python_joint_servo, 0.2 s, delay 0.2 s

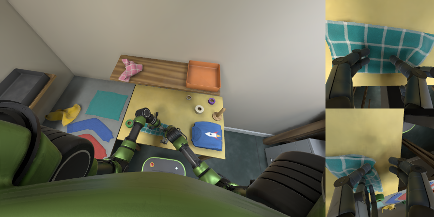R joints -42 -14 96 -17 -54 -113, 324 27 31, -14 33 -93, -96 17 21, 40, tips 0 -29 145, 12 28 146, -12 28 146. L joints -8 -7 88 41 -84 83, 391 102 23, 0 -1 -100, -16 -99 1, 44, tips 0 31 145, 12 -30 147, -12 -30 146. Torso joints 751. Base. Camera 95 8 957, 45 6 -89, 13 -99 0
right.servo_j([-0.737, -0.245, 1.676, -0.300, -0.947, -1.974])
right.gripper.move(0.040)
right.move_thumb(0.000, -0.029, 0.145)
right.move_index(0.012, 0.028, 0.146)
right.move_middle(-0.012, 0.028, 0.146)
left.servo_j([-0.142, -0.120, 1.536, 0.715, -1.461, 1.457])
left.gripper.move(0.044)
left.move_thumb(0.000, 0.031, 0.145)
left.move_index(0.012, -0.030, 0.147)
left.move_middle(-0.012, -0.030, 0.146)
torso.move(0.751)
base.move(0.000, 0.000, 0.000)

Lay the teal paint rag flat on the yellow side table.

right.servo_j([-0.723, -0.266, 1.686, -0.295, -0.933, -1.987])
right.move_middle(-0.012, 0.029, 0.146)
left.servo_j([-0.143, -0.119, 1.530, 0.715, -1.457, 1.454])
left.gripper.move(0.045)
left.move_index(0.012, -0.031, 0.147)
base.move(0.000, 0.000, 0.001)
